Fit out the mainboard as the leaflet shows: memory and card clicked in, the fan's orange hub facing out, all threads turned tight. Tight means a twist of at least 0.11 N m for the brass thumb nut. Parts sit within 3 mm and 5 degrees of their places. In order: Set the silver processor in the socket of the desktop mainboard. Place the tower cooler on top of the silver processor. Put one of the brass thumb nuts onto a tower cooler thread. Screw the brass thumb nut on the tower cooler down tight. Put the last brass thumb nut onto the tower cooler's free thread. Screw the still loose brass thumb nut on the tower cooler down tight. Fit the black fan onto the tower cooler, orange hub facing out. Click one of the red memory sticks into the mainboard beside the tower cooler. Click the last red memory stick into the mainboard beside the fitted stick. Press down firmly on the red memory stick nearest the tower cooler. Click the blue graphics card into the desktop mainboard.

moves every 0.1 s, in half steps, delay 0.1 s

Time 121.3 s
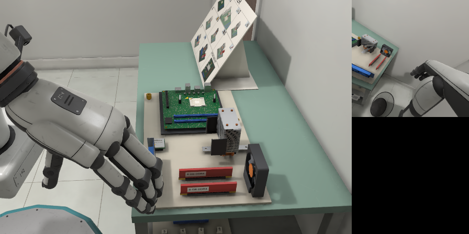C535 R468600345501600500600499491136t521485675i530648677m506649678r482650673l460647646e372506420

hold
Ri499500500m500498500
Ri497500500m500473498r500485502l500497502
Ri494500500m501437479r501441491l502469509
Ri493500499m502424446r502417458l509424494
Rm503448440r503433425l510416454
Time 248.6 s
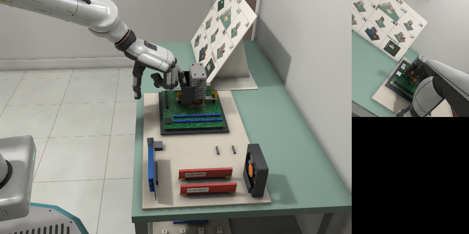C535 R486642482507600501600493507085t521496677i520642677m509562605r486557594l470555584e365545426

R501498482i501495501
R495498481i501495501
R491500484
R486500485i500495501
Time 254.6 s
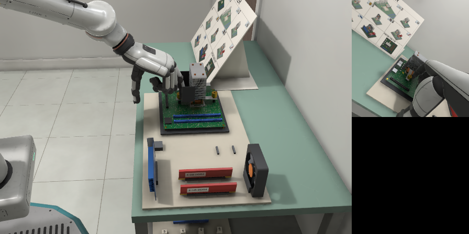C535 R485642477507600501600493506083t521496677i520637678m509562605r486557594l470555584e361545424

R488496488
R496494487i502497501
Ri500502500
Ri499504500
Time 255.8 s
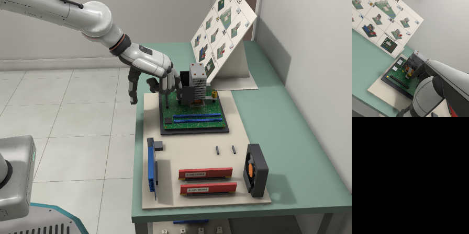C535 R482642476508600501599492506083t521496677i520638678m509562605r486557594l470555584e360545423

R482498509
R485498514i502499501
R491498517
R493498519i504499501
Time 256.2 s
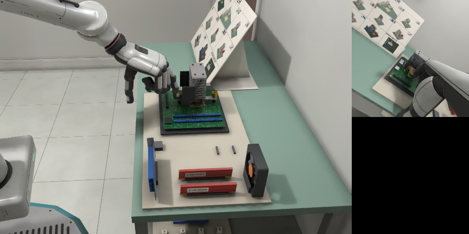C535 R480642478508600501600492505083t521496677i518637678m509562605r486557594l470555584e358545423

R496498522
R502498523i506501500
R509500518i504503500
R512500512i502504499
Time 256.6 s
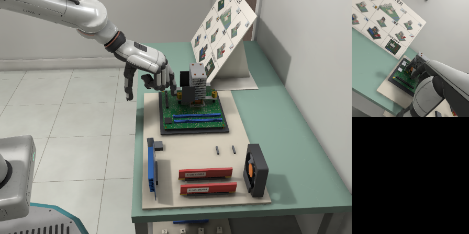C535 R480642482508600501599492506080t521496677i523632679m509562605r486557594l470555584e360545424

R515500509i501506499
R517500505i499505499
R518498499i499503499
R517500495i498502499
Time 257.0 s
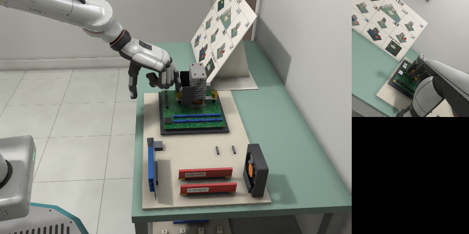C535 R483642484508600501599492507083t521496677i524638678m509562605r486557594l470555584e363545426

R516498491
R512498488i498500500
R509498485i498499500
R505498483
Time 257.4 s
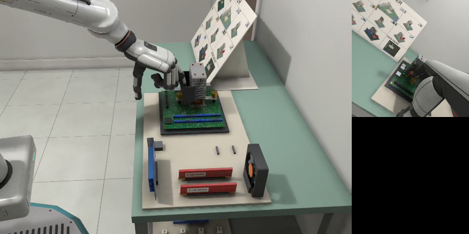C535 R486642482508600501599492507084t521496677i522640677m509562605r486557594l470555584e365545426

R501498482i499498500
R495500481
R491500484i499497501
R488498486
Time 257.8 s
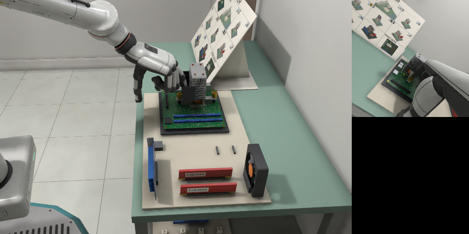C535 R486642478508600501599492507084t521496677i520640677m509562605r486557594l470555584e363545425

R484498487i500496501
R482500487i501495501
R490496488i501495501
R498494487i501497501
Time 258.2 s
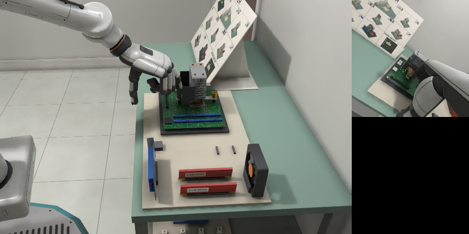C535 R483642476508600501599492507082t521496677i521636678m509562605r486557594l470555584e360545423

R500496490i501500500
Ri500502500
hold
hold
hold
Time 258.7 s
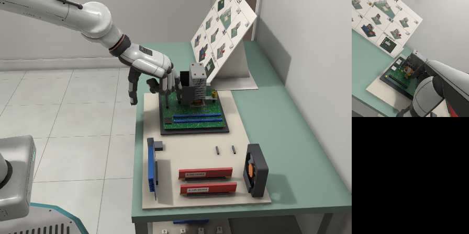C535 R483642475508600501599492507083t521496677i521637678m509562605r486557594l470555584e359545423

R499500506
R498502512
R492502513
R484500509
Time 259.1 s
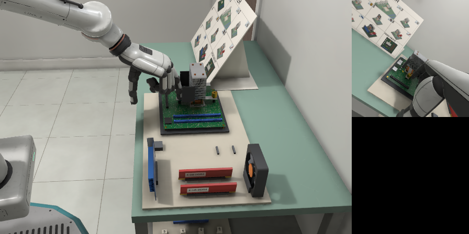C535 R483642476508600501599492506083t521496677i520638678m509562605r486557594l470555584e360545423

R482500509500500502500i502499500
R483500513
R489498516
R493498519i504499500
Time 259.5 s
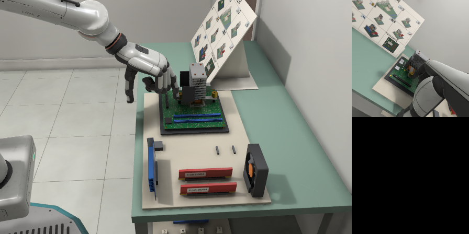C535 R479642478507600500600493505083t521496677i518637678m509562605r486557594l470555584e359545423

R496498522i505499501
R502500523i506502500
R507500518i503503500
R512500512i502504499
